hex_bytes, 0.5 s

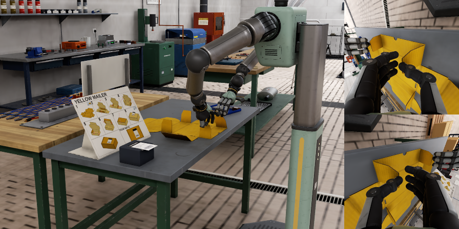R 286 574 2312, -42 71 -56, -27 -69 -67, 5, tips 0 -6 141, 23 16 147, 0 16 146, -23 16 146. L 184 576 2125, 24 72 66, -43 69 -59, 0, tips 0 2 139, 23 -16 146, 0 -16 147, -23 -16 147. Base. Camera 661, 0 24 97, 100 0 0

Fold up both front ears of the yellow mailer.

842832A8E8A180280ECB18007BB80E8008008008008008008008008008477D2A8E76E7FD80CC9A800894823800800800800800800800800800800800800
